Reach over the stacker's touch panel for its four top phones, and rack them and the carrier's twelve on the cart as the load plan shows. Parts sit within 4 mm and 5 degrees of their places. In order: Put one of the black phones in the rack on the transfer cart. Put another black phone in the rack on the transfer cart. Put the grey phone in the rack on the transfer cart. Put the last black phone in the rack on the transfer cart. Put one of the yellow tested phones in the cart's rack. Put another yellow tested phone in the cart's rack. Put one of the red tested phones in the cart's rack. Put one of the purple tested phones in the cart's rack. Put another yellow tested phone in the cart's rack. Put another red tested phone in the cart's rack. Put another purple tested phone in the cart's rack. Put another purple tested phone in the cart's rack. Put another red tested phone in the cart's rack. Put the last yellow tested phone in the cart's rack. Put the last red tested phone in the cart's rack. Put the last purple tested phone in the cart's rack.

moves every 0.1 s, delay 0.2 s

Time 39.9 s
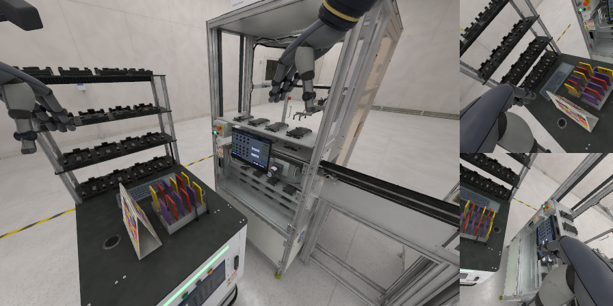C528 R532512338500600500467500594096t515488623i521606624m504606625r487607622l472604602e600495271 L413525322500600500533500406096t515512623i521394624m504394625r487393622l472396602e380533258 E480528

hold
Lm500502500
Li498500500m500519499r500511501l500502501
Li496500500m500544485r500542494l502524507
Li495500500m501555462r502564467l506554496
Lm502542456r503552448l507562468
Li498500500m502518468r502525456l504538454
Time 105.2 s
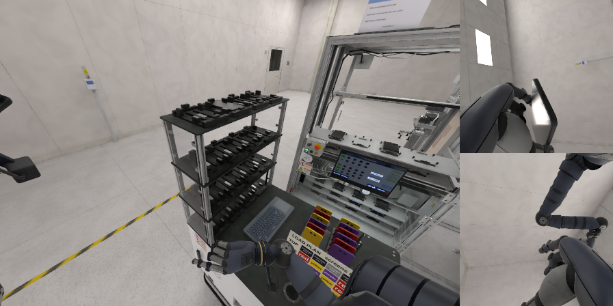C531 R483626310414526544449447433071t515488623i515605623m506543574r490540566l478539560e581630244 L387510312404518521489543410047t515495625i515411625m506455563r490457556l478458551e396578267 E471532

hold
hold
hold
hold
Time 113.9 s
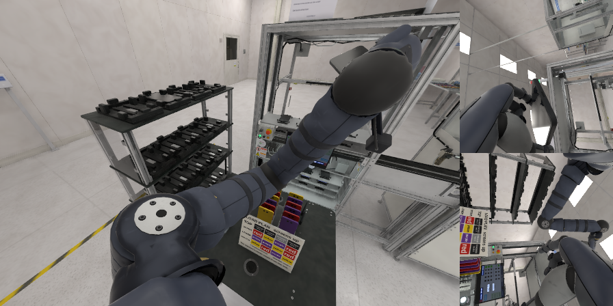C534 R576629252537525589429445545071t515488623i515605623m506543574r490540566l478539560e517629150 L574509348513518597410543504047t515495624i515411625m506455563r490457556l478458551e531578335 E557534

L471505542492488502500
L470505544492487502500
L470504543492487502500
L471504543492488502500
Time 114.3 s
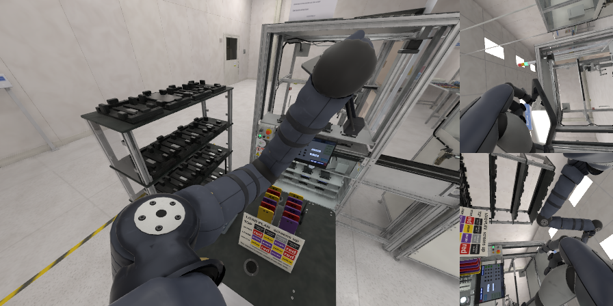C534 R576629252537525589429445545071t515488623i515605623m506543574r490540566l478539560e518629149 L563511364497528596409540485047t515495624i515411625m506455563r490457556l478458551e526577339 E557534

L471504543492488502500
L471505543492487503500
L470505543492487503500
L470505544492487502500
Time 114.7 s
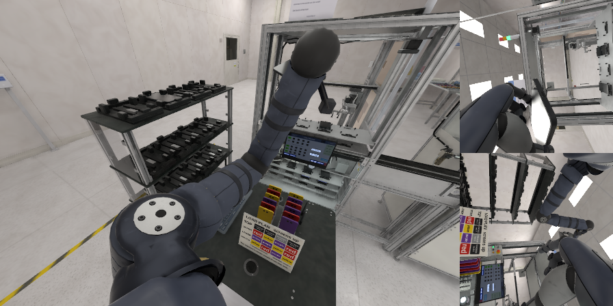C534 R576629252537525589429445545071t515488623i515605623m506543574r490540566l478539560e517629150 L550514383479539589413534464047t515495624i515411625m506455563r490457556l478458551e519575346 E557534

L470505544492488502500
L471505543492488502500
L471504543493488502500
L471504544493487502500
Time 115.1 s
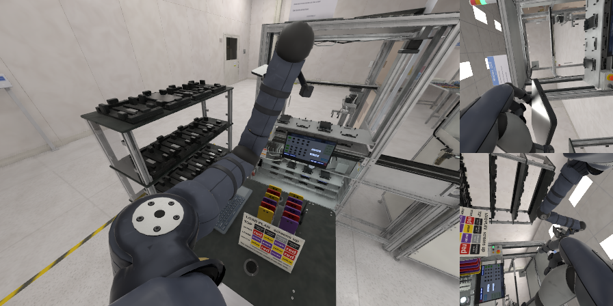C534 R576629252537525589429445545071t515488623i515605623m506543574r490540566l478539560e517629150 L536517402461549578420525445047t515495624i515411625m506455563r490457556l478458551e512571350 E557534

L470505544492487503500
L471505544492488503500
L470505544493488502500
L470505543493488502500
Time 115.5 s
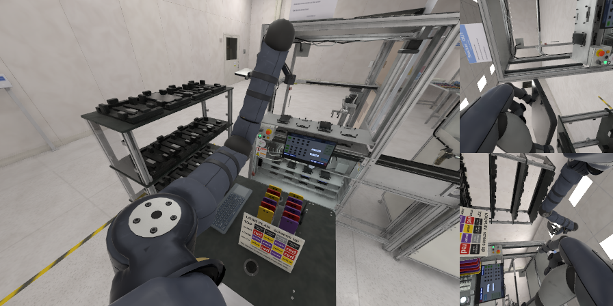C534 R576629252537525589429445545071t515488623i515605623m506543574r490540566l478539560e517629150 L523520420446556563432514428046t515495624i515411625m506455563r490457556l478458551e506566354 E557534

L470505542493489502500
L468505540495491502500
L465506536497493502500
L462506531498496501500
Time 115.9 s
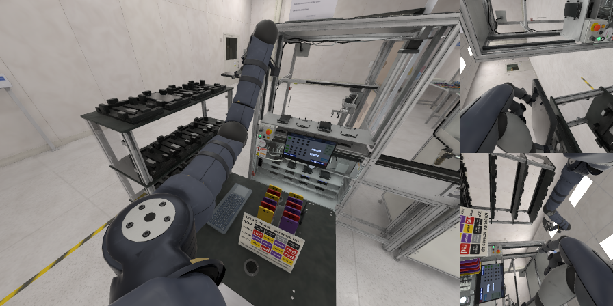C534 R576629252537525589429445545071t515488623i515605623m506543574r490540566l478539560e517629149 L509523438434561545445503416046t515495624i515411625m506455563r490457556l478458551e502555357 E557534

L461506527499498500500
L460506525
L461506523
L464504520
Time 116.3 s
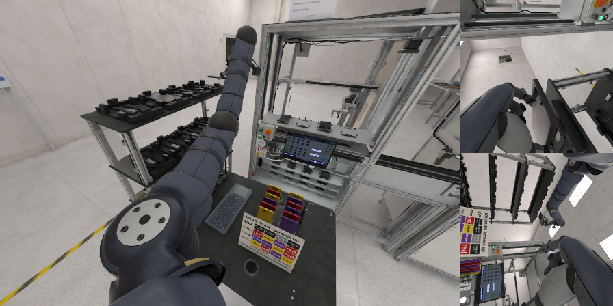C534 R576629252537525589429445545071t515488623i515605623m506543574r490540566l478539560e518629149 L493526451431561538451499413046t515495624i515411625m506455563r490457556l478458551e495548358 E557534

L467502518
L471500516
L476499513
L486499507
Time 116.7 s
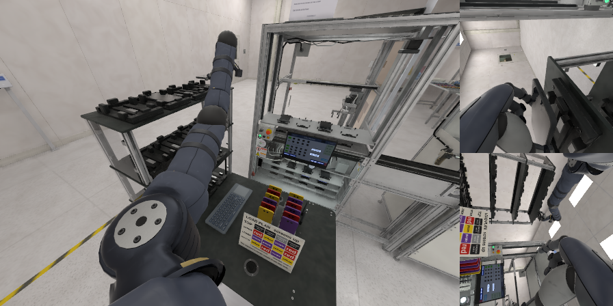C534 R577629252537525589429445545071t515488623i515605623m506543574r490540566l478539560e518629149 L478528460431561539450499413046t515495624i515411625m506455563r490457556l478458551e487544360 E557534

hold
hold
hold
hold
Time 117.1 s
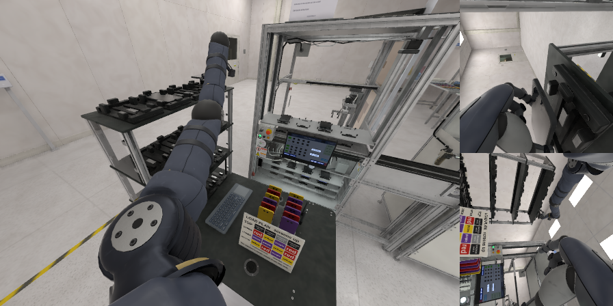C534 R577629252537525589429445545071t515488623i515605623m506543574r490540566l478539560e518629150 L472528463431561539450500413046t515495624i515411625m506455563r490457556l478458551e484540360 E557534

hold
L499499498
L500498497
hold
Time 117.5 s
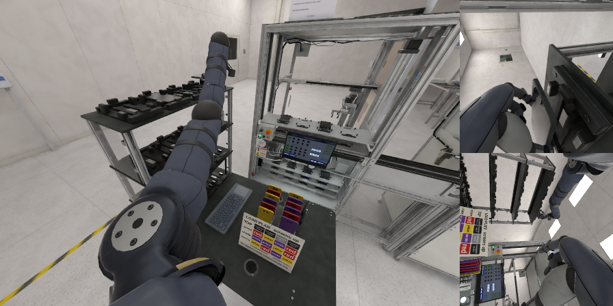C534 R576629252537525589429445545071t515488623i515605623m506543574r490540566l478539560e518629149 L473528463431561539450500413046t515495624i515411625m506455563r490457556l478458551e484540360 E557534

L501499499
hold
hold
hold
hold
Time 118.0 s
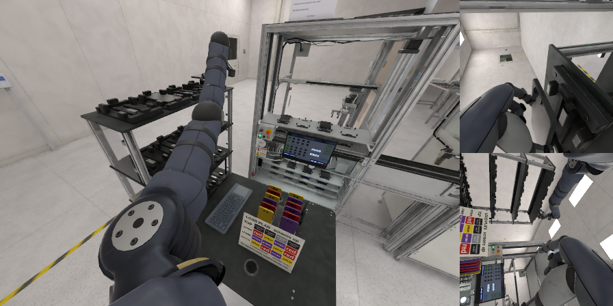C534 R576629252537525589429445545071t515488623i515605623m506543574r490540566l478539560e518629149 L473528463431561539450500413046t515495624i515411625m506455563r490457556l478458551e484541360 E557534

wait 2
L494508503
L488516506
L488515506
L492510504
L497509501
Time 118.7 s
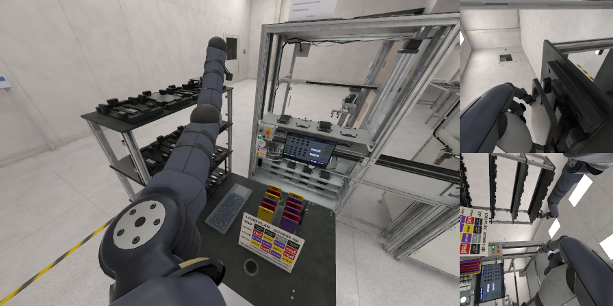C534 R576629252537525589429445545071t515488623i515605623m506543574r490540566l478539560e517629150 L469532465431561539450500413046t515495624i515411625m506455563r490457556l478458551e482543360 E557534

L500509499
L501508498
L501507499
hold
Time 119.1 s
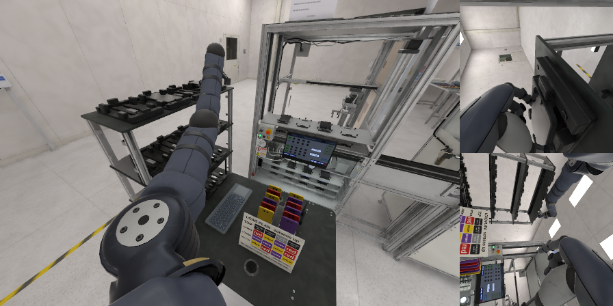C534 R576629252537525589429445545071t515488623i515605623m506543574r490540566l478539560e518629150 L468537466431561539450500413046t515495624i515411625m506455563r490457556l478458551e481547361 E557534

hold
L499499499
hold
hold
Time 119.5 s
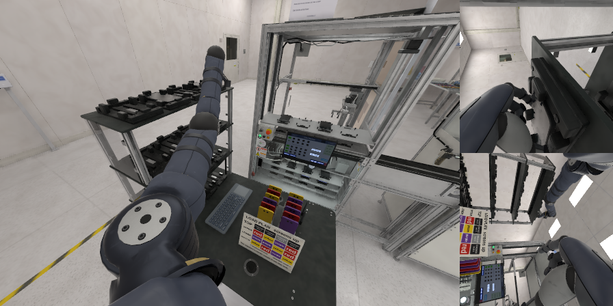C534 R577629252537526589429445545071t515488623i515605623m506543574r490540566l478539560e518629149 L468538466431561539450500413046t514495624i515411625m506455563r490457556l478458551e481550361 E557534

Lt500481499i502519499
Lt500494500i501506500
Lt500501500i500499500
Lt500502500i499498500
Lt500503500i500497500
Lt500504500i500496500m500500501
Lt500512500i500489500m500501505r500502503l500500503
Lt500514499i500487499m500500506r500502506l500501504
Lm500500506r500501505l501503506
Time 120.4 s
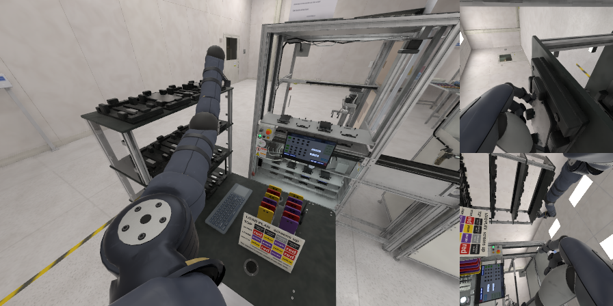C534 R576629252537525589429445545071t515488623i515605623m506543574r490540566l478539560e518629150 L468538466431561539450500413052t515499624i515407625m506455563r490457556l478458551e480550361 E557534

Lm500500506r500500503l500502503
Lm500501505r500500502l500500502
Lr500500502l500500502
Lr500500502
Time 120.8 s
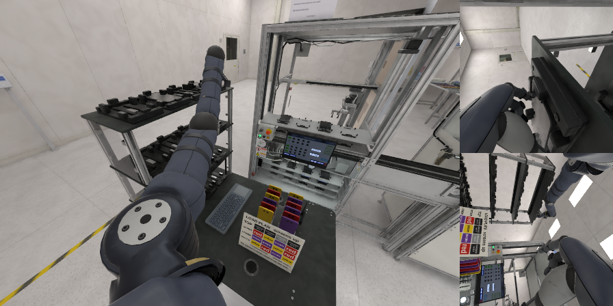C534 R576629252537525589429445545071t515488623i515605623m506543574r490540566l478539560e518629150 L468538466431561539450500413072t515512623i515394624m506456570r490459562l478460556e480550361 E557534

L500500500m500500501r500500502
Lr500500502l501500501
hold
hold
Lr500501501l500501501
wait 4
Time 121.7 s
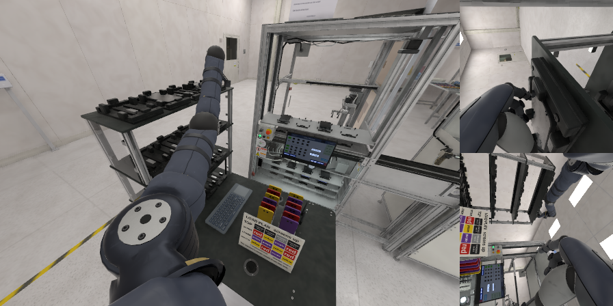C534 R576629252537525589429445545071t515488623i515605623m506543574r490540566l478539560e518629150 L468538466431561539450500413072t515512623i515394624m506457574r490460566l478461560e480549361 E557534

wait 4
L500499500
hold
L502496498
L508487495
L516480491
L530483483
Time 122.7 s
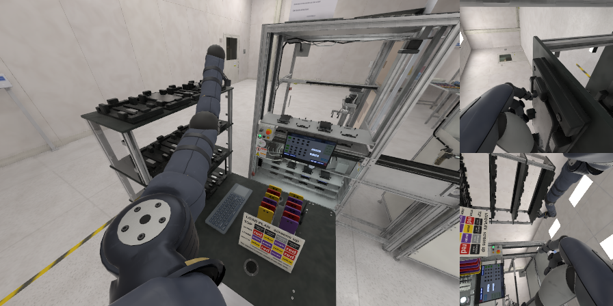C534 R577629252537525589429445545071t515488623i515605623m506543574r490540566l478539560e518629150 L469537465431561539450500413072t515512623i515394624m506457574r490460566l478461560e481549361 E557534

L541490476
L547495474
L547497474
L545503473501504501500
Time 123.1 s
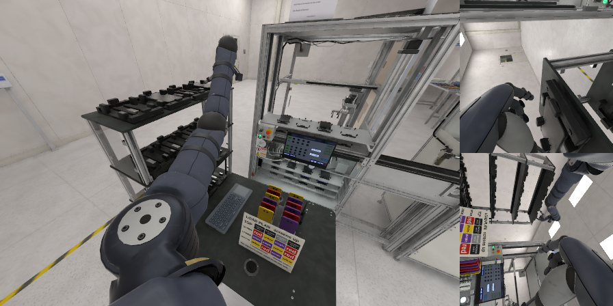C534 R577629252537525589429445545071t515488623i515605623m506543574r490540566l478539560e518629150 L482531458431561540450500413072t515512623i515394623m506457574r490460566l478461560e487549361 E557534

L541509471502509501500
L534516471503513502500
L528521473504515502500
L524524475505517503500
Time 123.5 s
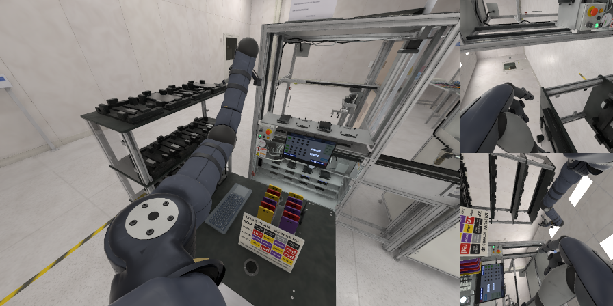C534 R576629252537526589429445545071t515488623i515605623m506543574r490540566l478539560e517629150 L501533446435559547442502418072t515512623i515394623m506457574r490460566l478461560e493559359 E557534

L523524476505517503500
L523524475505517503500
L523524475505517502500
L523524475505518502500
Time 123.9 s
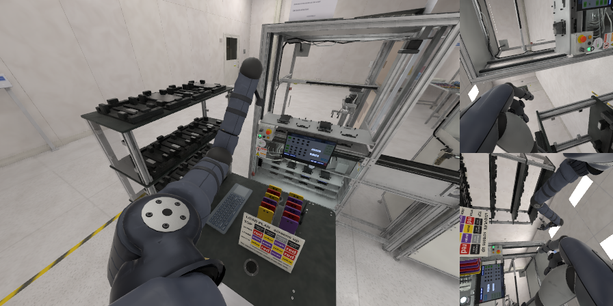C534 R577629252537526589429445545071t515488623i515605623m506543574r490540566l478539560e518629149 L512542436446552567424505435072t515512623i515394623m506457574r490460566l478461560e490578357 E557534

L523524476505518503500
L523524476505517503500
L522524477505517502500
L522523477505517502500
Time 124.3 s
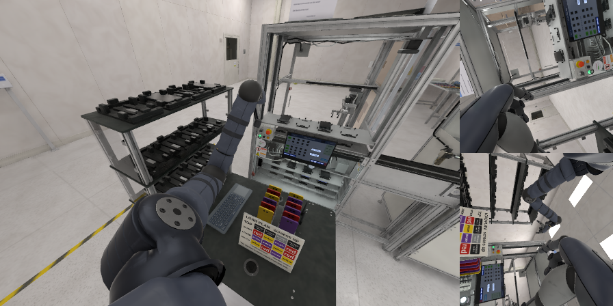C534 R576629252537525589429445545071t515488623i515605623m506543574r490540566l478539560e518629150 L523552426464544582410506457072t515512623i515394623m506457574r490460566l478461560e485594352 E557534

L523523477505517503500
L523523477505517503500
L523524477505517503500e487522483
L522524477505517502500e486520483
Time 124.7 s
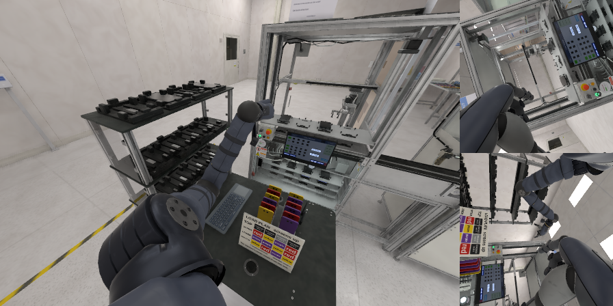C534 R576629252537525589429445545071t515488623i515605623m506543574r490540566l478539560e518629150 L533562416485536592402505482072t515512623i515394623m506457574r490460566l478461560e479605345 E557534

L522523478505517502500e484517484
L519519481505515502500e485512488
L514514486504511502500e489508492
L507508493502506501500
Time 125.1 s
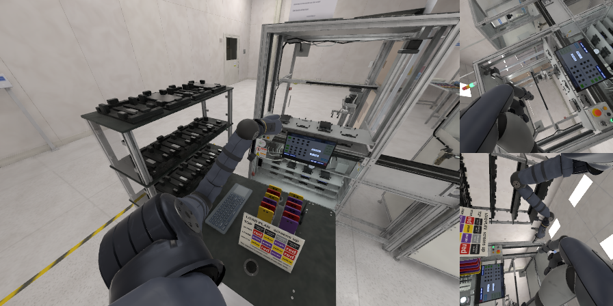C534 R576629252537525589429445545071t515488623i515605623m506543574r490540566l478539560e518629150 L544571406507528596400502507072t515512623i515394623m506457574r490460566l478461560e472614338 E557534

hold
hold
L500500500
hold
hold
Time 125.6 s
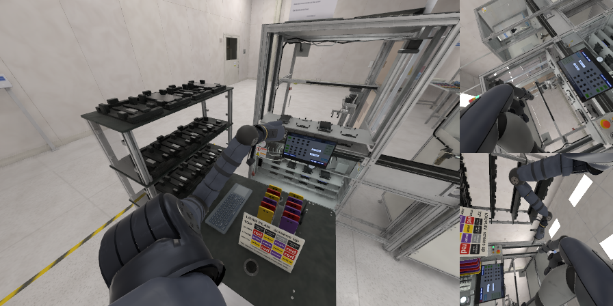C534 R576629252537525589429445545071t515488623i515605623m506543574r490540566l478539560e518629150 L547574404514526596401500514072t515512623i515394623m506457574r490460566l478461560e469616336 E557534

L501500500
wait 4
Le514507493
Le528512486
L500500500e533513483
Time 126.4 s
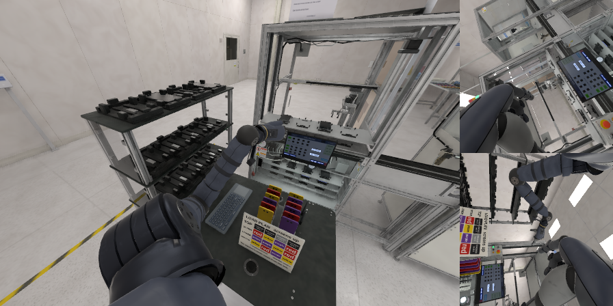C534 R576629252537525589429445545071t515488623i515605623m506543574r490540566l478539560e518629150 L547574404514526596401500514072t515512623i515394623m506457574r490460566l478461560e469616336 E557534

Le534510484
Le534508484
L500500500e524504489
Le510501495
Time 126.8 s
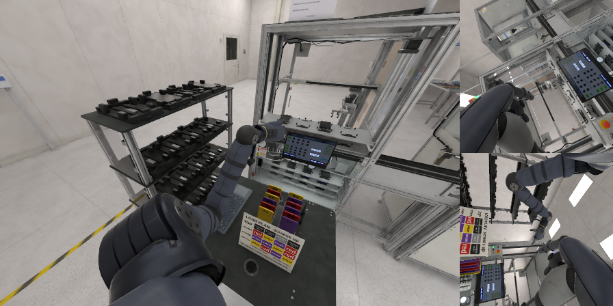C534 R576629252537525589429445545071t515488623i515605623m506543574r490540566l478539560e517629150 L547574404514526596401500515072t515512623i515394623m506457574r490460566l478461560e482621330 E557534

hold
hold
hold
hold
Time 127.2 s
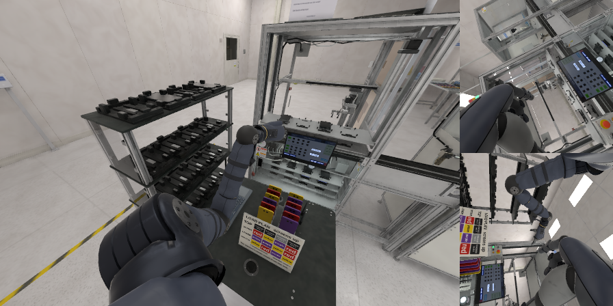C534 R576629252537525589429445545071t515488623i515605623m506543574r490540566l478539560e518629150 L547574404514526596401500514072t515512623i515394623m506457574r490460566l478461560e488622327 E557534

hold
B500500499
B500500496
B500500489
B500500481
B500500474
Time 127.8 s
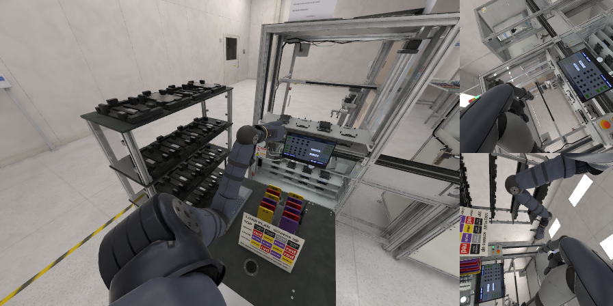C534 R576629252537525589429445545071t515488623i515605623m506544574r490540566l478539560e518629150 L547574404514526596401500514072t515512623i515394623m506457574r490460566l478461560e488622327 E557534

R501500499 L502500499 B500500467
B500500460
R500500499 L501500499 B500500453
R500500499 B500500448
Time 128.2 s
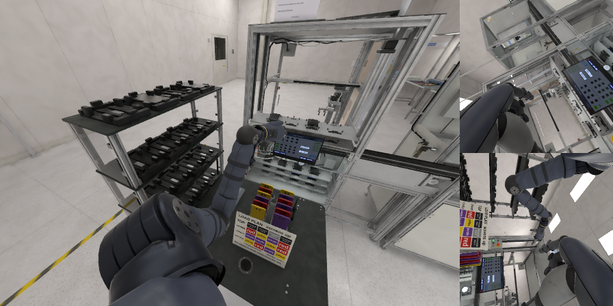C534 R577629252537525589429445545071t515488623i515605623m506543574r490540566l478539560e518629150 L547574404514526596401500514072t515512623i515394623m506457574r490460566l478461560e488622326 E557534

L501499499 B500500442
B500500437
B500500432
B500500428
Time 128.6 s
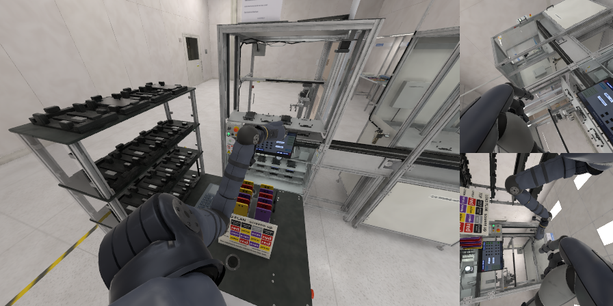C534 R577629252537525589429445545071t515488623i515605623m506543574r490540566l478539560e518629149 L547574404514526596401500514072t515512623i515394623m506457574r490460566l478461560e488622326 E557534

B500500424
R500500499 L500500499 B500500421
L501500499 B500500418
B500500416
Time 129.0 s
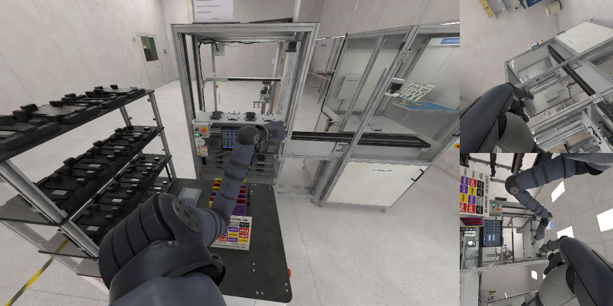C534 R577629252537525589429445545071t515488623i515605623m506543574r490540566l478539560e517629149 L547574404514526596401500514072t515512623i515394623m506457574r490460566l478461560e488622326 E557534

B500500415
B500500414
B500500414
B500500415
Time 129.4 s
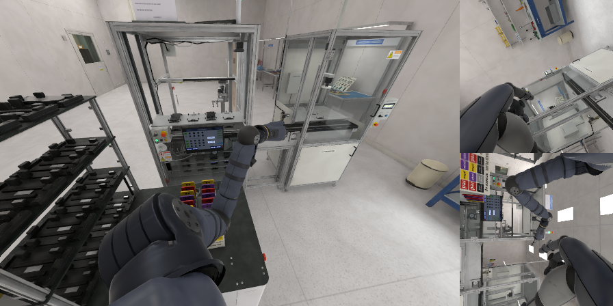C534 R577629252537525589429445545071t515488623i515605623m506543574r490540566l478539560e517629149 L548574404514526596401500514072t515512623i515394623m506457574r490460566l478461560e488622326 E557534

B500500417
B500500418
B500500421
B500500424
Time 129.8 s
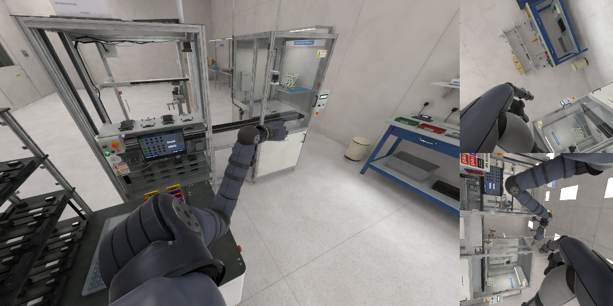C534 R577629252537525589429445545071t515488623i515605623m506543574r490540566l478539560e517629149 L548574404514526596401500514072t515512623i515394623m506457574r490460566l478461560e488622326 E557534

B500500428
L499500500 B500500433
B500500438
B500500443
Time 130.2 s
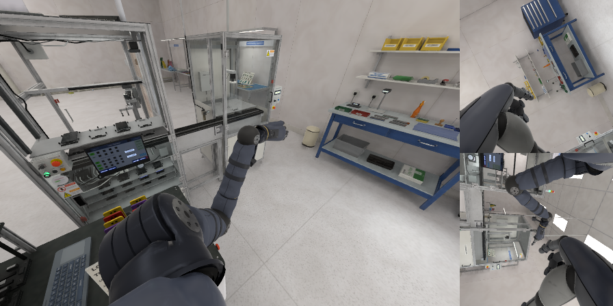C534 R577629252537525589429445545071t515488623i515605623m506543574r490540566l478539560e517629149 L548574404514526596401500514072t515512623i515394623m506457574r490460566l478461560e488622326 E557534

L499500500 B500500449
B500500455
R500500501 B500500461
L498499501 B500500468
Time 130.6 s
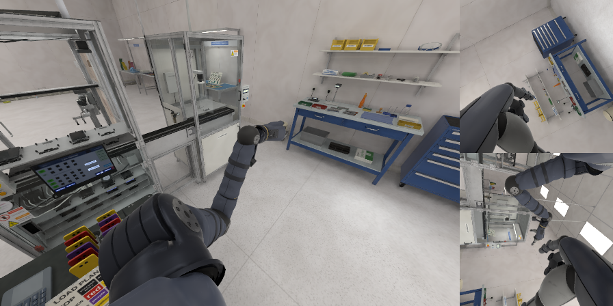C534 R577629252537525589429445545071t515488623i515605623m506543574r490540566l478539560e517629149 L547574404514526596401500514072t515512623i515394623m506457574r490460566l478461560e488622326 E557534

B500500476
B500500483
R499500501 L498501500 B500500490
L499500500
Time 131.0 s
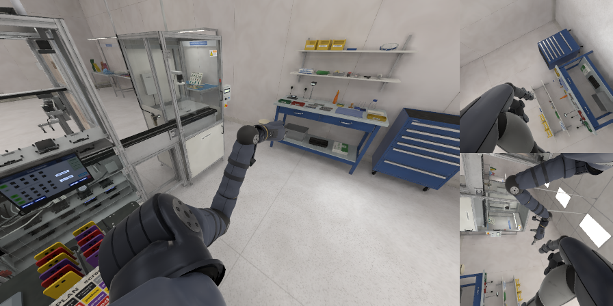C534 R577630252537525589429445545071t515488623i515605623m506543574r490540566l478539560e517629150 L547574404514526596401500514072t515512623i515394623m506457574r490460566l478461560e488622327 E557534

hold
L500500500
hold
hold
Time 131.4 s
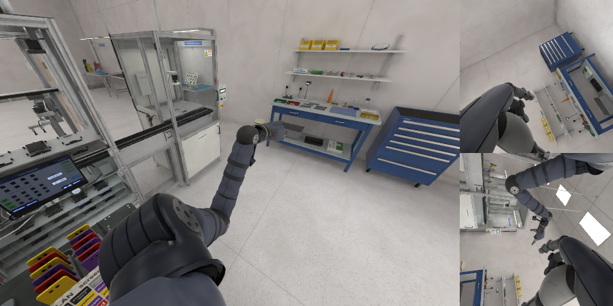C534 R577630252537525589429445545071t515488623i515605623m506543574r490540566l478539560e518629150 L547574404514526596401500514072t515512623i515394623m506457574r490460566l478461560e488622327 E557534

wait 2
B501500501
B505500505
B510500512
B516500520
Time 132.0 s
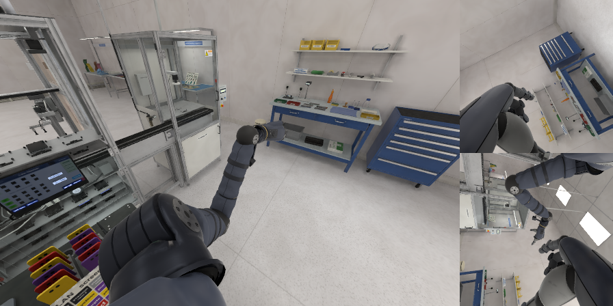C534 R577629252537525589429445545071t515488623i515605623m506543574r490540566l478539560e518629150 L547574404514526596401500514072t515512623i515394623m506457574r490460566l478461560e488622327 E557534

B521501526
L501501503 B526501533
R501500502 L500501502 B531501538
B536501543
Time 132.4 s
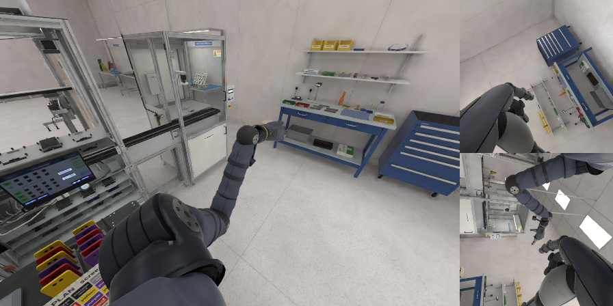C534 R577630252537525589429445545071t515488623i515605623m506543574r490540566l478539560e516629149 L547574404514526596401500514072t515512623i515394623m506457574r490460566l478461560e488622326 E557534

L500501501 B541502549
B545502556
B549503560
R500501502 L500501502 B553503564
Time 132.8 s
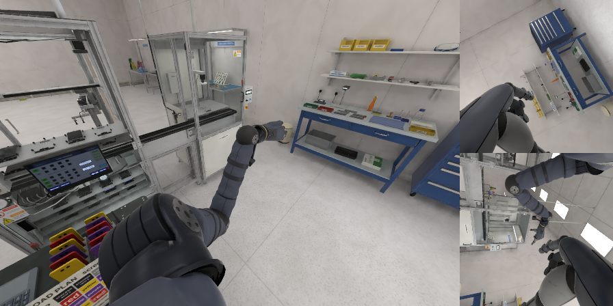C534 R577629252537525589429445545071t515488623i515605623m506543574r490540566l478539560e514629149 L547574404514526596401500514072t515512623i515394623m506457574r490460566l478461560e488622326 E557534

B556504568
B559504572
B562504575
B565505577
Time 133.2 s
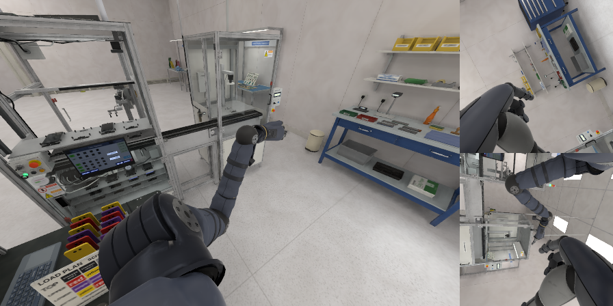C534 R576630252537525589429445545071t515488623i515605623m506543574r490540566l478539560e513629148 L546574404514526596401500514072t515512623i515394623m506457574r490460566l478461560e488622325 E557534

L500501502 B566505581
L499501502 B568505582
B569506583
B570506586
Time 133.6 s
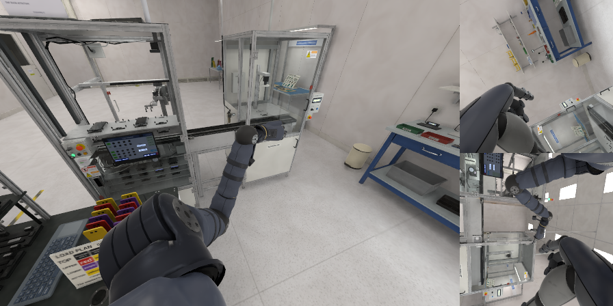C534 R576630253537525589429445545071t515488623i515605623m506543574r490540566l478539560e512629148 L546574404514526596401500514072t515512623i515394623m506457574r490460566l478461560e487622325 E557534

B570506585
B570506584
B570506584
R499499501 B569506582
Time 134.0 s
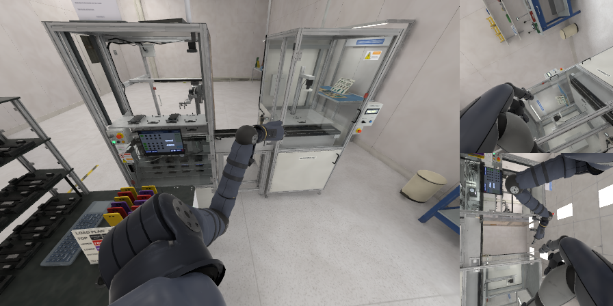C534 R576630252537525589429445545071t515488623i515605623m506543574r490540566l478539560e512629147 L546574404514526596401500514072t515512623i515394623m506457574r490460566l478461560e487622325 E557534

B568506581
B566505579
B563505575
B560505573
